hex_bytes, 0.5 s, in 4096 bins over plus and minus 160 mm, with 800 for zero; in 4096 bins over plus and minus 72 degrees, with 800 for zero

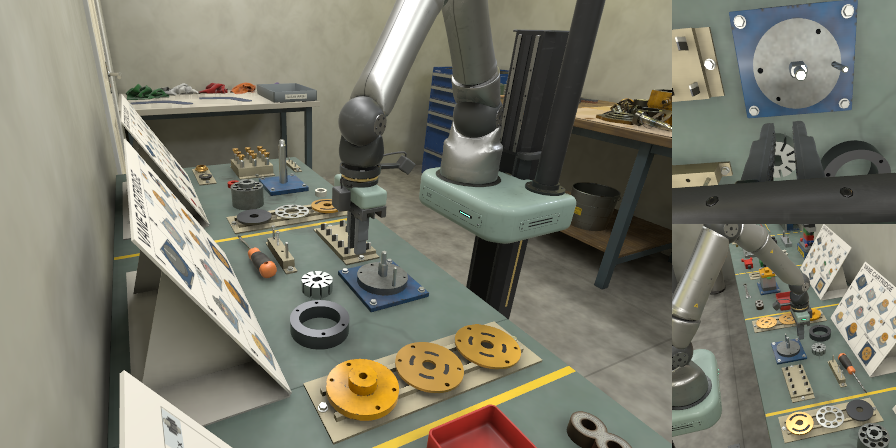R 46 356 683, 0 100 0, 42 0 -91, 15. Base. Camera 447, 1 42 91, 100 -2 0

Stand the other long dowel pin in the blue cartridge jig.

4A23DF7FA800800800DC2800800800
